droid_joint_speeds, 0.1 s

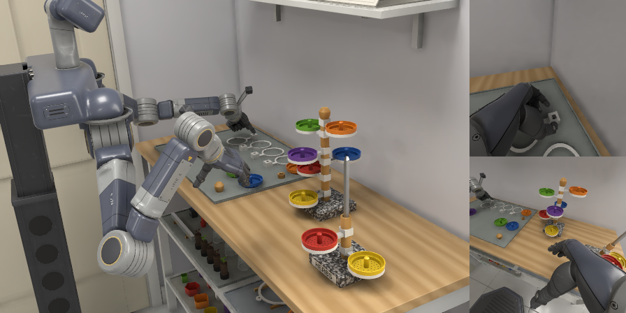R joints 94 54 -48 121 96 -104 22, 322 -291 1072, -13 47 -87, 99 12 -8, 96, tips 15 -12 123, 21 106 124, 4 106 125, -13 107 122, -28 104 102. L joints 37 65 -71 48 11 -67 127, 711 453 912, 61 4 -79, 7 -100 0, 21, tips 14 -21 124, 15 -72 125, 6 -43 74, -10 -40 66, -21 -39 60. Torso joints 586. Base. Camera -59 -1477 1631, 31 87 -37, 93 -36 -7

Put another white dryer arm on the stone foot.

[0.01, 0.00, 0.00, 0.01, 0.01, 0.00, 0.00, 0.00, 0.000, 0.000, 0.000, 0.000, 0.000, 0.000, 0.000, 0.000, 0.000, 0.000, 0.000, 0.000, 0.000, 0.000, 0.000, -0.13, -0.05, 0.01, -0.29, -0.06, 0.21, 0.06, 0.78, 0.000, 0.000, 0.000, 0.000, 0.000, 0.000, 0.000, 0.000, 0.000, 0.000, 0.000, 0.000, 0.000, 0.000, 0.000, 0.000, 0.000, 0.000, 0.00]
